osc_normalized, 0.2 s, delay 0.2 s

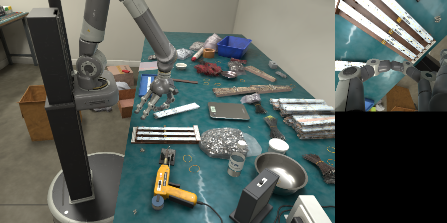R 344 -171 114, -8 -2 -100, -95 -29 8, 0, tips 0 -12 158, 30 112 167, 0 8 160, -30 111 168. Base. Camera 40 -1093 727, 30 79 -54, 95 -32 5

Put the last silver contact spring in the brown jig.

[-0.033, -0.212, -0.074, 0.000, -0.003, -0.334, 1.00, 0.000, 0.000, 0.000, 0.000, 0.000, 0.000, 0.000, 0.000, 0.000, 0.000, 0.000, 0.000, 0.000, 0.000, 0.000]
